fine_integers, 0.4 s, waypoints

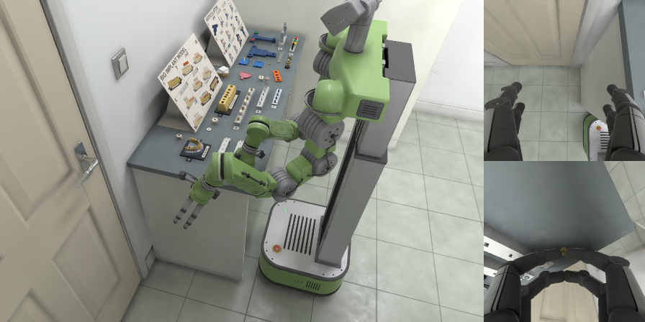R 355 211 10, 25 27 -93, -73 68 0, 4, tips 18 -10 130, 18 10 130, -18 6 130, -18 -6 129. L 443 460 126, 46 0 -89, 0 -100 0, 126, tips 18 74 147, 18 -74 147, -18 -74 147, -18 74 147. Base. Camera 116 1126 1085, 16 -68 -71, -96 -26 3
35536,21067,1010,-11075,25576,2154,391,1819,-1019,12985,1842,972,13014,-1842,551,12960,-1842,-627,12938,44289,45999,12636,30499,-28,7441,12610,1842,7401,14657,1842,-7408,14653,-1842,-7408,14653,-1842,7409,14653,0,0,0

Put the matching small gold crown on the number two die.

35698,21007,5252,-11010,25583,2157,0,1819,-770,12886,1842,572,12812,-1842,353,12809,-1842,-377,12787,44288,46002,12637,30505,-31,7444,12610,1842,7402,14656,1842,-7410,14652,-1842,-7410,14652,-1842,7410,14652,5,-11,2
